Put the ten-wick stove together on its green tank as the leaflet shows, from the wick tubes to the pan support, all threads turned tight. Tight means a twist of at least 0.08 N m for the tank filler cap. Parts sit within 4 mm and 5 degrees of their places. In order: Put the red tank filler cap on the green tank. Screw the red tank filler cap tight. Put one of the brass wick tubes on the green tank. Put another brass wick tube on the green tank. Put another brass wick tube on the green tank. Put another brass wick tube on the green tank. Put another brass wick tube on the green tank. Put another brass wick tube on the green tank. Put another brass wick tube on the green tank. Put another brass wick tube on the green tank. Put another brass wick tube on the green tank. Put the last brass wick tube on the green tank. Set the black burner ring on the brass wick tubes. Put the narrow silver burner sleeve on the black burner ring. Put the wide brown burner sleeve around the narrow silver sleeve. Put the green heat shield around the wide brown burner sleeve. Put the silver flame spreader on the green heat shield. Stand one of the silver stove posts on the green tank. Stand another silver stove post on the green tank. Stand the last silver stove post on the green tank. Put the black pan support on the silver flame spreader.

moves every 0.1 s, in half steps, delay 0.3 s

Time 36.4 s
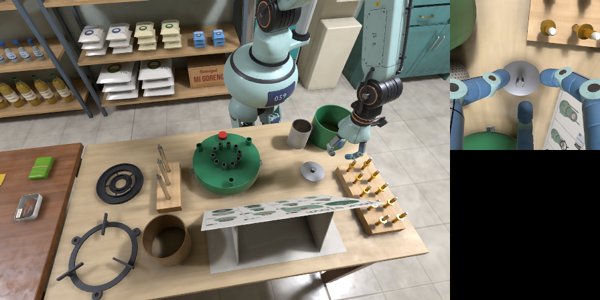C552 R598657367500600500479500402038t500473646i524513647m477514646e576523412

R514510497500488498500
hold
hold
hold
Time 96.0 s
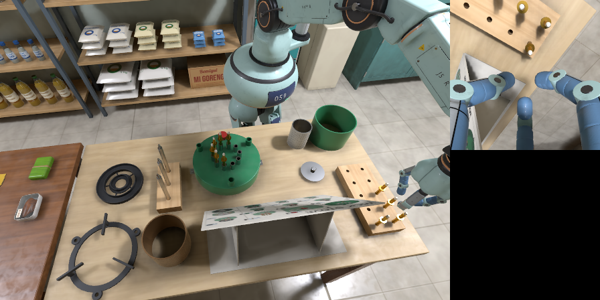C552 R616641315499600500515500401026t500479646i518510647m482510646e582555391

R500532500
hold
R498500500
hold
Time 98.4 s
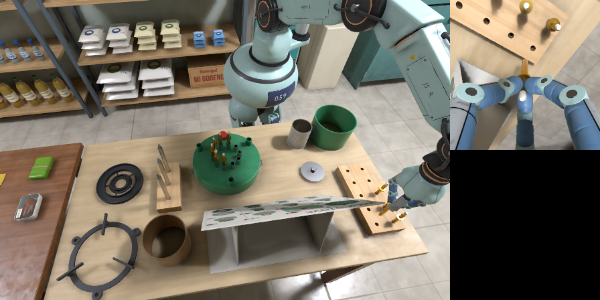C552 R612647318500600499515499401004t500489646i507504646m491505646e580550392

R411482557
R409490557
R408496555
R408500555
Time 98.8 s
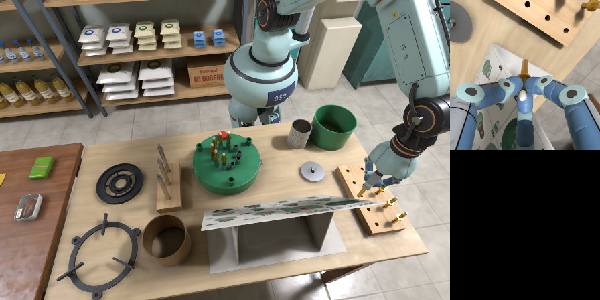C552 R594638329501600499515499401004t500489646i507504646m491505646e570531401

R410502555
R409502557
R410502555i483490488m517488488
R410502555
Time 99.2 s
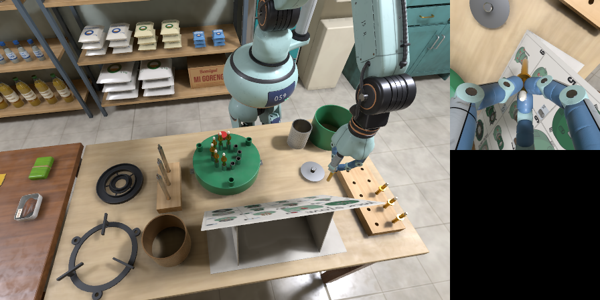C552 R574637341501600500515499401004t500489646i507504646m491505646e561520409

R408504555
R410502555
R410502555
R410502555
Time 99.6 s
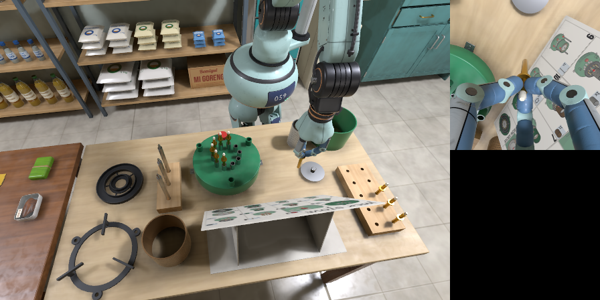C552 R554637354501600500515500401004t500489646i507504646m491505646e552513416

R408502555
R409504557
R410506555
R416514550
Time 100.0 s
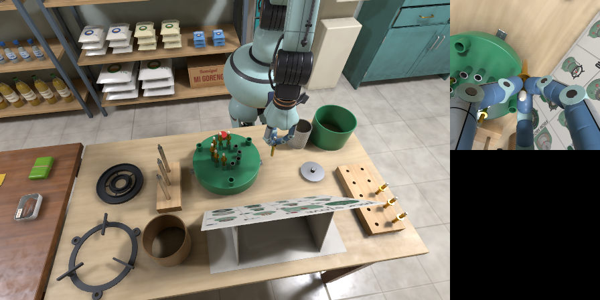C552 R534638366501600500515500401004t500489646i507504646m491505646e544509422

R425524544
R449534532
R472536515
R491524506
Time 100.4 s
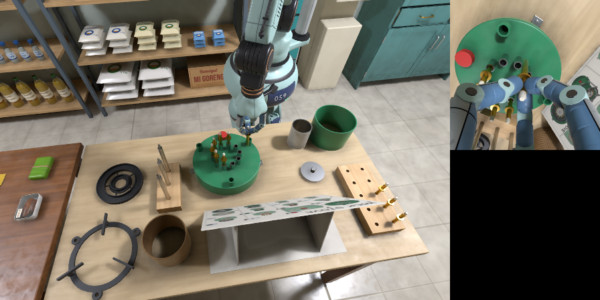C552 R515639378501600500515500401004t500489646i507504646m491505646e535507426

hold
hold
hold
R502502498501500504500m517487488
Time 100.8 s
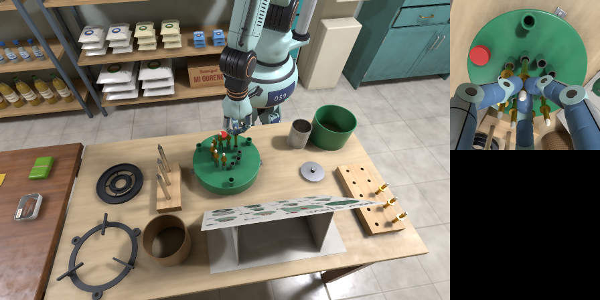C552 R507646383500600500515500401004t500489646i507504646m491505646e530509423

R503504495503500508500
R505506495505502505500
R502508498
R500510500500500502500
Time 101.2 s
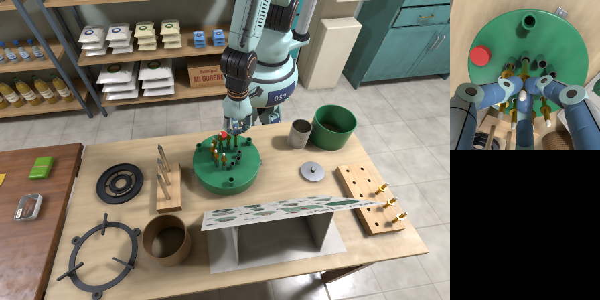C552 R507646383499600500515501401004t500489646i507504646m491505646e531510423

R500510500
R500510500
R500510500
R500510500
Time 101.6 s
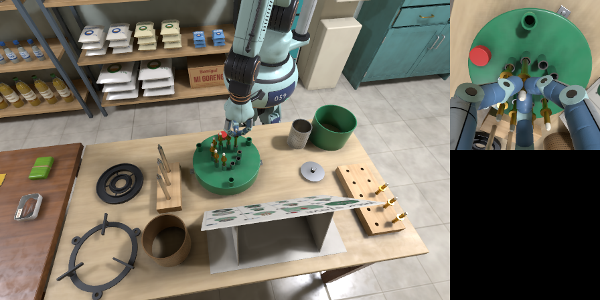C552 R508648382496600503514503401004t500488646i507504646m491505646e531511421

R500510500
R500510500
R500508500
R500508500
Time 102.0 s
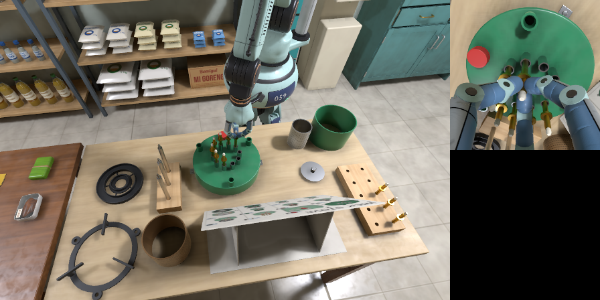C552 R508650382496600503514503401004t500488646i507504646m491505646e531512419

R500510500t500516491i484490489
R500510500
R500510500
R500508500
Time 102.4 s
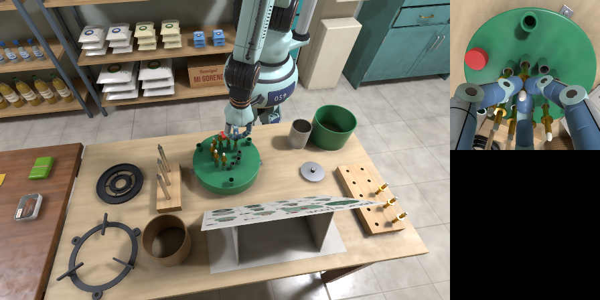C552 R508652382496600502514503401004t500488646i507504646m491505646e530513417

hold
hold
hold
Rt500508496i492495495m509493495
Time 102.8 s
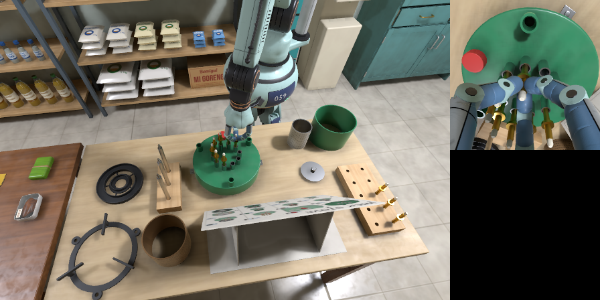C552 R508654382496600503514503401004t500489646i507504646m491505646e529514416

Rt500501500i499500500m501500500
Rt500498500i502501500m498501500
R500494500t500496500i503502500m497502500
R500470500t500491499i510505499m493504499
R502446500t500491500i509506500m493504500
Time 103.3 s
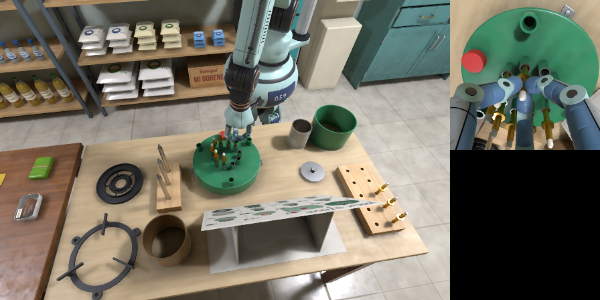C552 R508654382496600502514503401005t500488646i508504646m490505647e529514416

R514444497t500496500i507504500
R531454490500498498500
R559472479
R584490470500496498500
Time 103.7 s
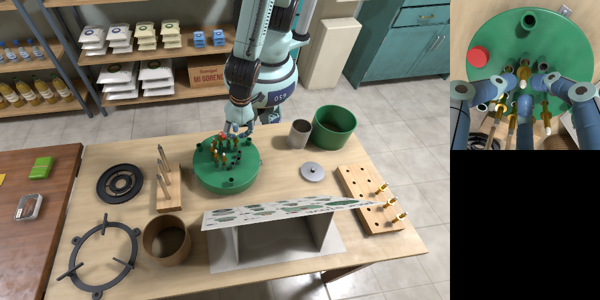C552 R508648382496600502514503401021t500479646i515508646m484509646e531511421

R597504466500494500500
R601510465500496498500
R603514465500496498500
R603514465500496498500
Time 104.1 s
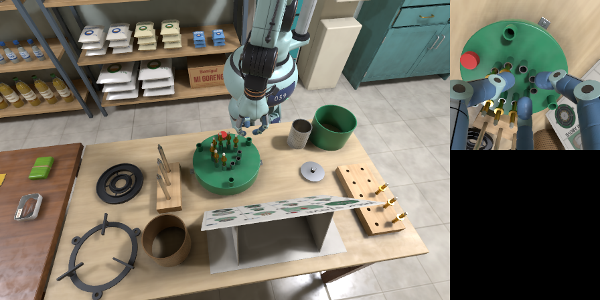C552 R520641378496600502516502401026t500479646i518510646m482510647e539507424

R603514465499494496500
R603514465
R603516465498496498500
R603516465498494498500
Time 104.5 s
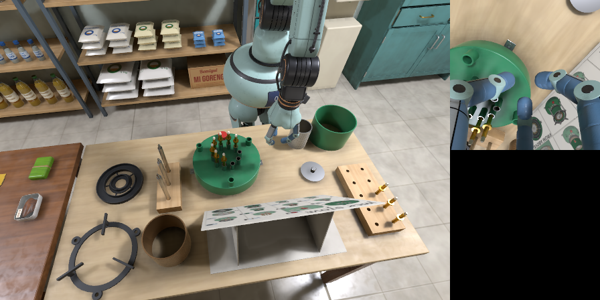C552 R543644370496600502519503402026t500479646i518510646m482510647e548510420

R603514465
R601514465499496496500
R601514463499494496500
R603514465
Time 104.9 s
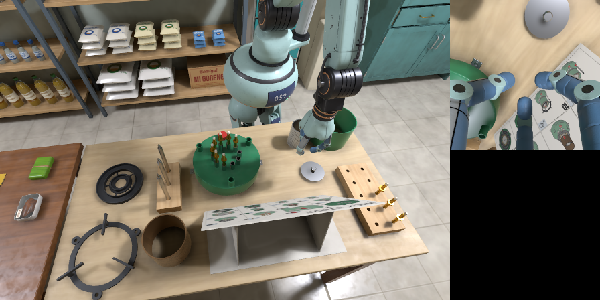C552 R565647362497600501523502403026t500479646i518510646m482510647e559515414

R603514465498496498500
R603514465497494496500
R601514465
R601516463500496498500
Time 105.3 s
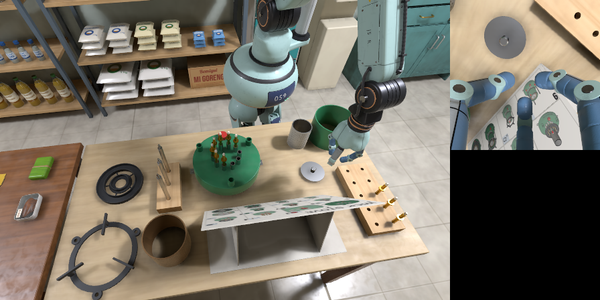C552 R588650355498600501526502403026t500479646i518510646m482510647e570522409

R601522463500494498500
R596526468
R573530476497498496500
R546532483
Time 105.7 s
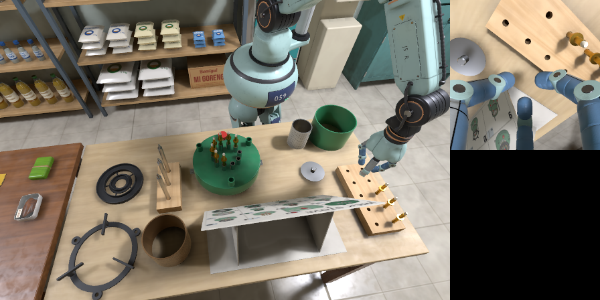C552 R610653347498600500529501404026t500479646i518510646m482510647e581532405

R519520492500498498500
R506506499
hold
hold
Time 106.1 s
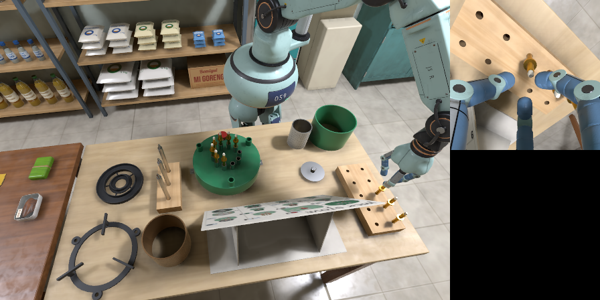C552 R627659341499600500532500405026t500479646i518510646m482510647e590544401

R500518500t500504500i497498500m504498500
R502534500
R502536500t500504500i496498500m504498500
R500528500t500504500i496498500m505498500
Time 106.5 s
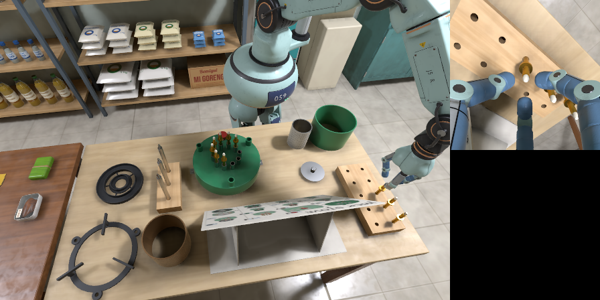C552 R627660341500600500532500405026t500479646i518510646m482510647e590545401

R500516500t500504500i496498500m504498500
R500506500498502500500t500504500i496498500m505497500
Rt500504501i496498501m505497500
R500500500500500500500t500504500i496498500m505497499
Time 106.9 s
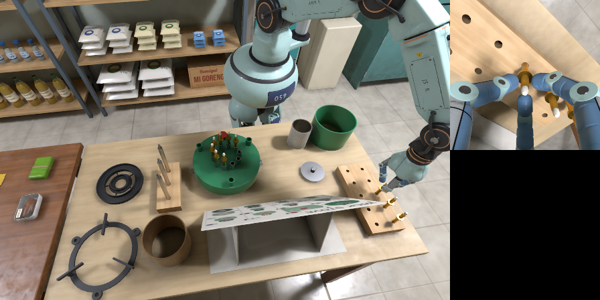C552 R628667341500600500532500405016t500484646i514508646m486508647e592550399

Ri495497500m501499500
R498496500t500505497i492496496m508495496
R500472500t500511494i485492490m515491490
R498446500t500516491i480488485m521488485
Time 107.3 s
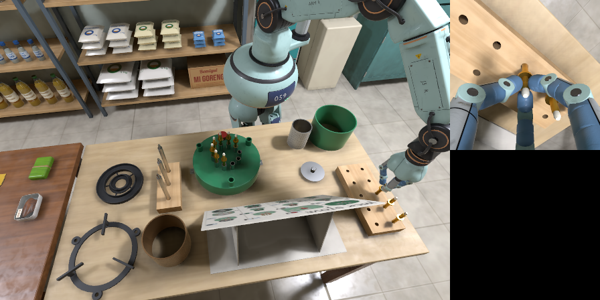C552 R628668341500600499532500405007t500488647i511506647m491506647e592550399

R484436503i481489486
R465444506500498500500t500515491
R437458512
R411470516500498500500
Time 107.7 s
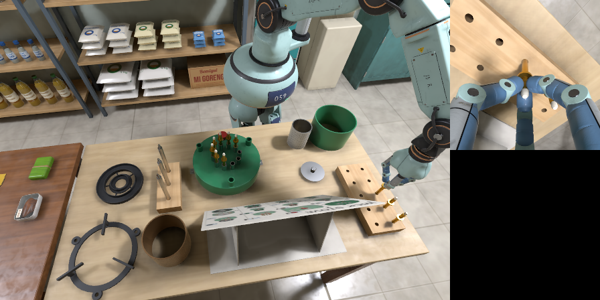C552 R628661341500600499532500405004t500489646i509505646m492504646e591546400

R398480519502496500500
R396488519
R391490518500498502500
R394490519500498502500
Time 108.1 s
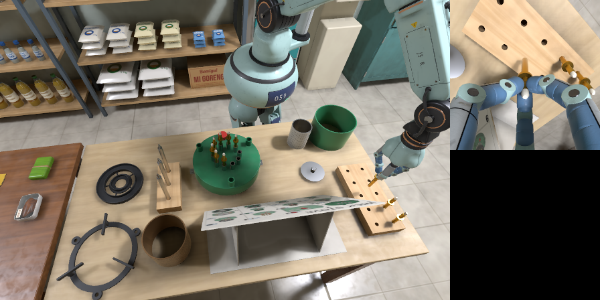C552 R614652344500600499533499406004t500490646i509505646m492504646e582534404

R396490519500498502500
R394490519500496502500
R394490519
R395490517500498502500
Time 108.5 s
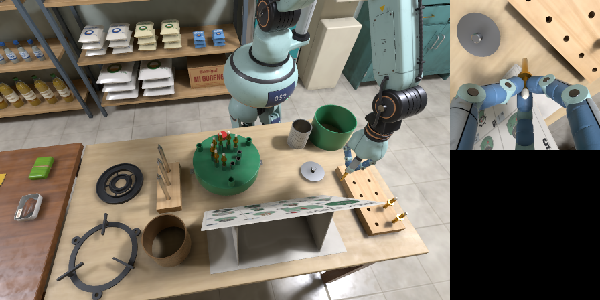C552 R591649348500600499535499406004t500490646i509505646m492504646e571525407

R393490517502498502500
R392490520502496500500
R396490519
R394490519500498502500
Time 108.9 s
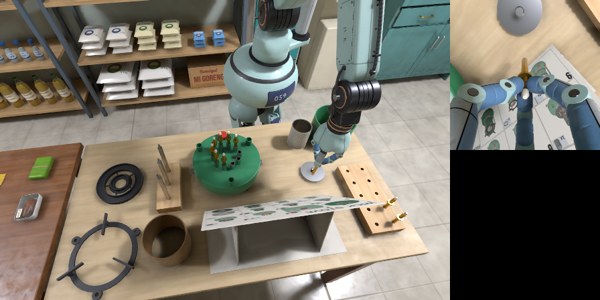C552 R568647352500600499537499407004t500490646i509505646m492504646e559519410

R396490519500498502500
R395490517500498502500
R393490517500496502500
R394494519
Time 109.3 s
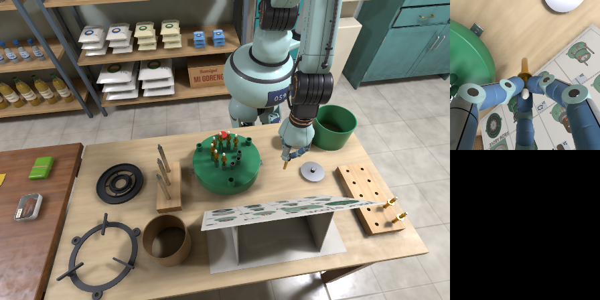C552 R544645356501600500539499408004t500490646i509505646m492504646e548515412

R396498519500498502500
R402504518500498502500
R425514512500498502500t500514492i482488486m520490486
R456520506
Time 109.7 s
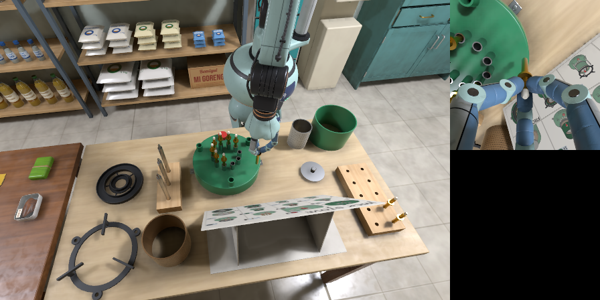C552 R521643360501600500541499409004t500490646i509505646m492504646e537514415

R480514502
hold
hold
hold
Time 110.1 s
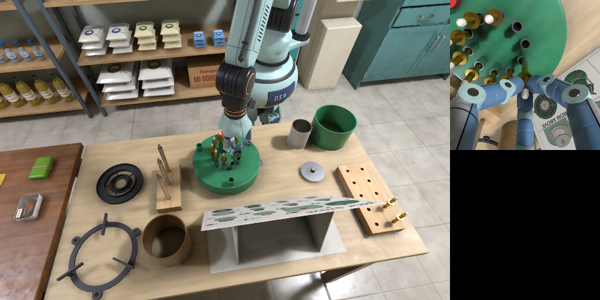C552 R504645363500600500543500410004t500490646i509505646m492505646e529516414

R500502500
R500504498500500502500
R500506498
R500508498
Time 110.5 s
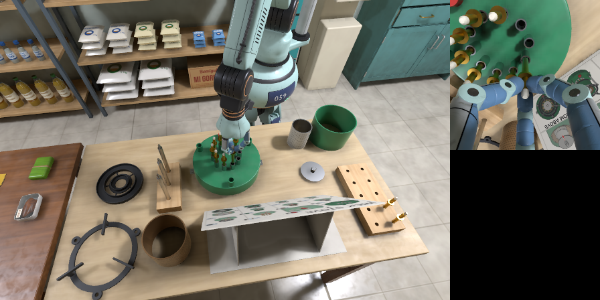C552 R504646363500600500542500409004t500490646i509505646m492505646e528516414

R500510500
R500510500
R500510500
R500510500
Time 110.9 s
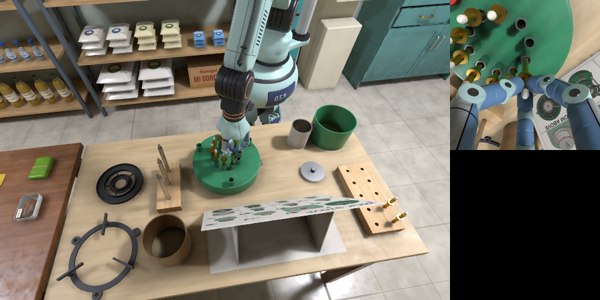C552 R504647363499600500543500409004t500490646i509505646m492505646e528517413

R500510500
R500510500
R500510500
R500510500
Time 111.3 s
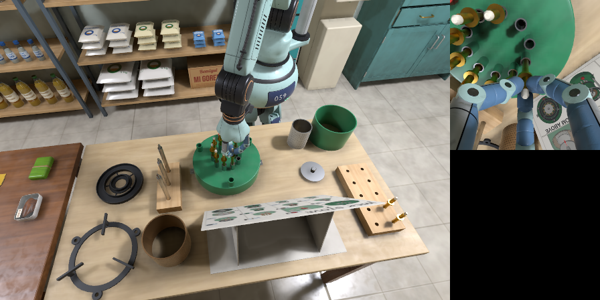C552 R504649363499600500542500409004t500490646i509505646m492505646e528518412

R500510500
R500510500
R500510500
R500510500
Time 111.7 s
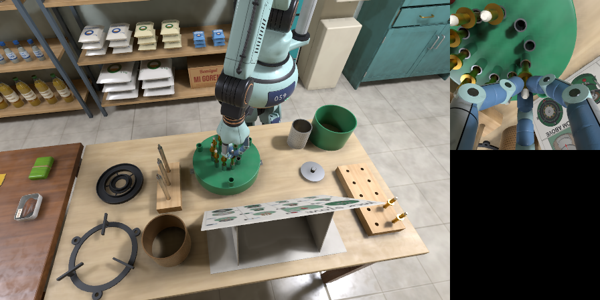C552 R504652363499600500542500409004t500490646i509505646m492505646e527519410

R500506500
hold
hold
Rt500507496i490494494m510494494
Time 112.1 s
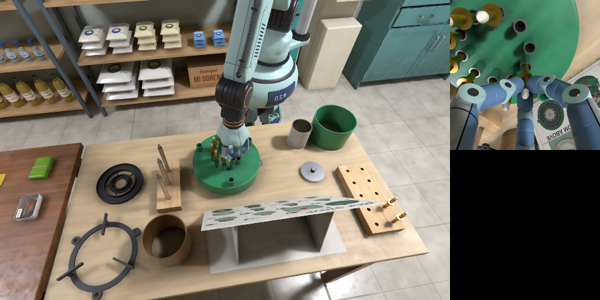C552 R504654363499600500542500409004t500490646i509505646m492505646e527520409

R500502500t500501500i499500500m501500500
Rt500498500i502501500m498501500
R500496500t500496500i503502500m497502500
R500474500t500491500i508504500m491505500
R502448500t500491500i508504500m491505500
R512442500t500495500i505503500m494504500
